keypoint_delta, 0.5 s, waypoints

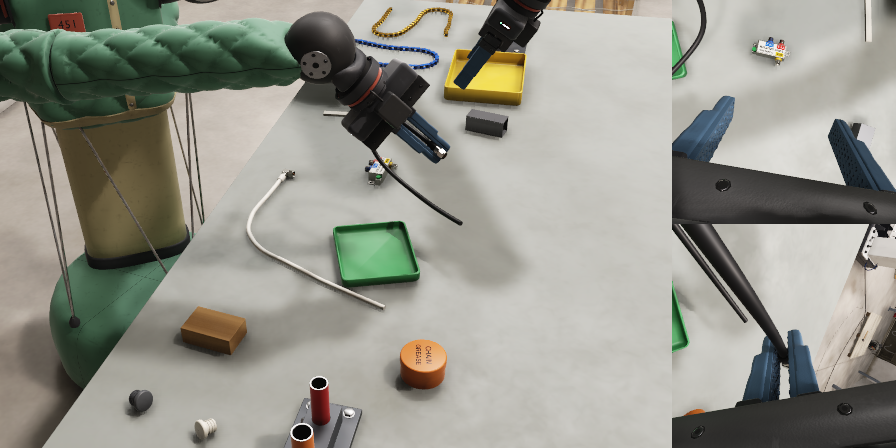R 119 527 908, 72 70 -1, 66 -67 35, 9. L 191 499 1106, -47 86 18, 34 0 94, 85. Camera 700, -2 58 81, 100 3 0

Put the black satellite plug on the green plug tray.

R501500500505494504493506497 L580497499501499501501500501
